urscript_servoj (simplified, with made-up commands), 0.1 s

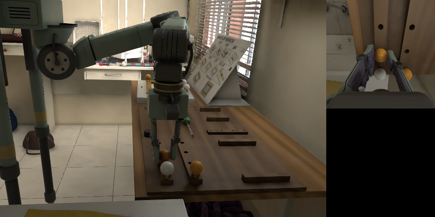R joints -16 107 87 114 73 86 -12, 547 -301 54, 0 0 -100, 100 6 0, 27. Torso joints 590. Base. Camera 492 -881 366, 7 94 -33, 100 -6 5
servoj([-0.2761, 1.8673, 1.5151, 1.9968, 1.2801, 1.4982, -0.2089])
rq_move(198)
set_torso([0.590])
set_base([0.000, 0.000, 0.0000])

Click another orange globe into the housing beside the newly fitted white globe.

servoj([-0.2794, 1.8867, 1.4856, 1.9858, 1.2509, 1.5191, -0.2021])
rq_move(255)
